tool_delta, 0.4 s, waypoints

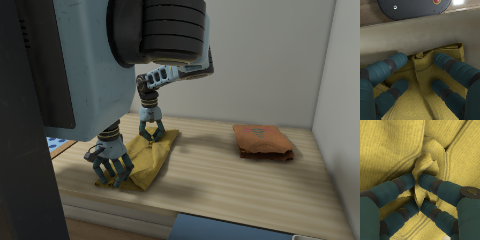R -117 447 913, 0 100 0, -98 0 -18, 0, tips 19 -11 129, 19 5 127, -19 6 129, -19 -7 129. L -200 443 644, 0 100 1, -90 0 43, 28, tips 19 22 131, 19 -22 131, -19 -22 131, -19 22 131. Base. Camera 465, -1 38 93, 100 2 0

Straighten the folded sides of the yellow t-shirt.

R500500502500500500500t499526484i500468475m500466473r500535473 L498488500500500503500t500501500i500500500m500500500r500500500 B500500500
